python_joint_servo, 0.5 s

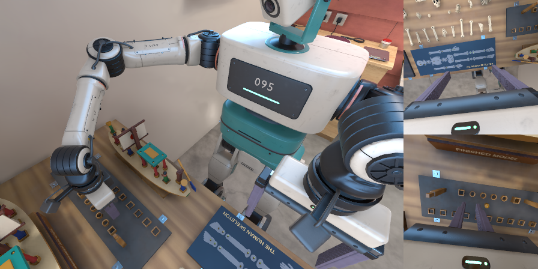R joints 95 34 -113 78 -81 71 42, 543 -224 47, 0 0 -100, -1 -100 0, 31. L joints 106 48 -82 117 -71 103 -108, 370 190 266, 0 0 -100, 0 -100 0, 128. Torso joints 330. Base. Camera 560 134 644, -55 -42 -72, -63 78 3
right.servo_j([1.656, 0.591, -1.978, 1.357, -1.416, 1.232, 0.735])
right.gripper.move(0.031)
left.servo_j([1.857, 0.845, -1.427, 2.041, -1.231, 1.796, -1.891])
left.gripper.move(0.128)
torso.move(0.330)
base.move(0.000, 0.000, 0.000)

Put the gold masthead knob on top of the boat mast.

right.servo_j([1.641, 0.640, -1.985, 1.356, -1.427, 1.218, 0.688])
